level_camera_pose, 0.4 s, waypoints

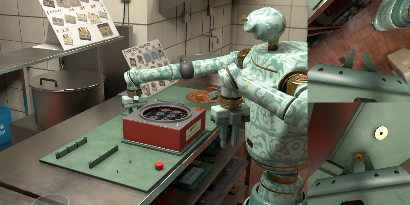R -93 690 1767, 0 100 0, -93 0 -36, 26. L 229 529 1158, 0 100 0, 96 0 27, 25. Base. Camera 1567, 0 32 95, 100 1 0
R477672692500600500407500464026 L557632539500600500596500527025 B500500500

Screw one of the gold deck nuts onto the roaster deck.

R477670692500600500407500464020
